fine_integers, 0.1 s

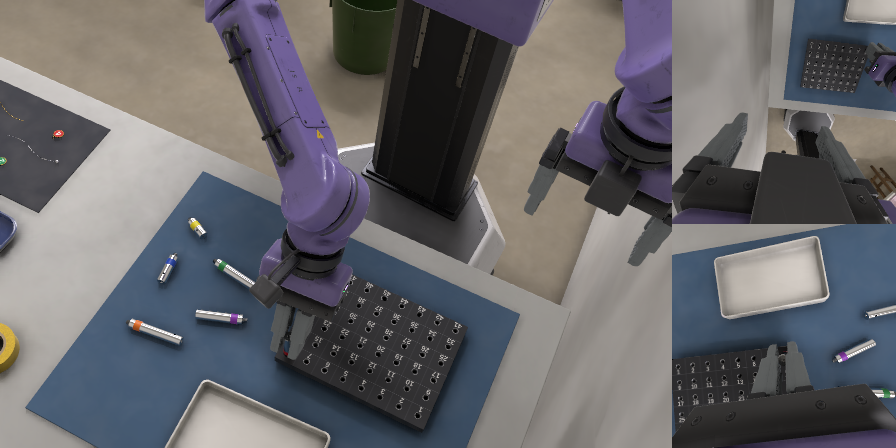R 630 104 54, 42 5 -91, 13 -99 0, 12. L 479 338 319, 0 0 -100, 0 -100 0, 94. Camera 954 304 912, -49 -23 -84, -51 86 6
62984,10358,5354,-30366,-1973,-6689,1192,47929,33820,31863,-31413,16,-4,9400

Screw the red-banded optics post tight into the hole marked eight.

63012,10379,5336,-30896,1775,-6799,2292,47965,33811,31851,-31417,15,-1,9400
